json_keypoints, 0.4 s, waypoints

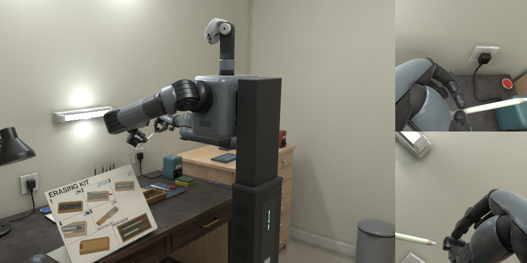R 615 -150 316, 71 -8 -70, 70 3 71, 2, tips 17 33 123, 24 58 125, 6 45 63, -14 43 57. L 621 -47 250, -20 -72 -66, -92 -9 38, 0, tips 17 -35 108, 24 -52 110, 6 -45 63, -14 -43 56. Base. Camera -901 1301 696, 64 -75 -19, -76 -65 0
{"right": {"points": [530.0, -141.1, 399.7, 607.4, -150.8, 307.8, 623.1, -150.1, 323.7], "thumb": [17.1, 32.7, 123.0], "index": [24.5, 58.0, 124.7], "middle": [5.6, 44.9, 63.0], "ring": [-13.6, 43.1, 56.7]}, "left": {"points": [645.0, 40.0, 329.6, 612.1, -47.9, 254.2, 630.5, -46.1, 246.6], "thumb": [16.9, -35.0, 107.7], "index": [24.3, -51.9, 109.7], "middle": [5.6, -44.8, 63.4], "ring": [-13.6, -42.7, 55.8]}, "base": [0.0, 0.0, 0.000]}

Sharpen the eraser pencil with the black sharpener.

{"right": {"points": [532.1, -140.5, 391.4, 610.2, -146.7, 299.9, 624.7, -146.3, 314.6], "thumb": [21.1, 47.8, 117.9], "index": [23.5, 43.7, 118.7], "middle": [5.6, 44.9, 62.9], "ring": [-13.5, 43.2, 56.7]}, "left": {"points": [645.0, 39.9, 329.6, 611.8, -48.0, 254.3, 630.7, -46.1, 246.5], "thumb": [18.0, -40.2, 105.6], "index": [23.4, -45.0, 104.8], "middle": [5.6, -44.9, 63.3], "ring": [-13.5, -42.8, 55.7]}, "base": [0.1, 0.0, 0.000]}
